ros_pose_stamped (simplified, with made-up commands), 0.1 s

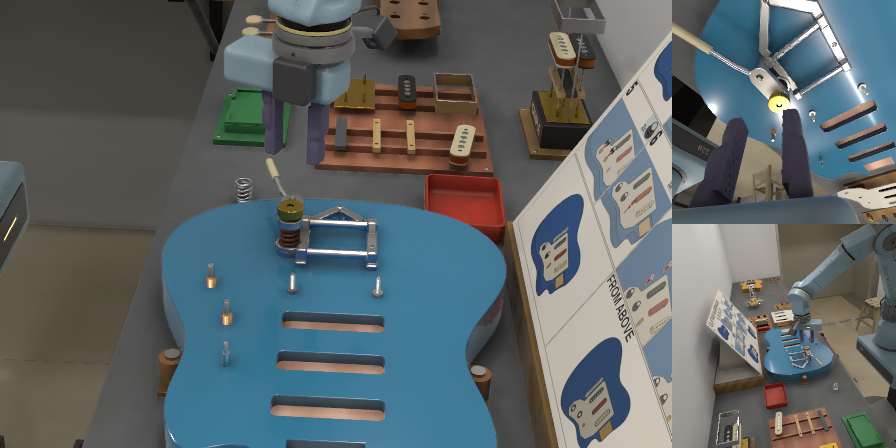R 499 20 144, 0 0 -100, 90 -43 0, 31. Base. Camera 525 -871 583, 0 87 -50, 100 2 4
pose: {position: {x: 0.4991, y: 0.0201, z: 0.1443}, orientation: {x: -0.845, y: -0.534, z: 0.001, w: 0.001}}
gripper: {position: 0.0307}
base: {forward: 0.0000, left: 0.0000, turn_left: 0.000}

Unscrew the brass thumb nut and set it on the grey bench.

pose: {position: {x: 0.4933, y: 0.0087, z: 0.1373}, orientation: {x: -0.941, y: -0.339, z: 0.001, w: 0.001}}
base: {forward: 0.0000, left: -0.0001, turn_left: 0.000}
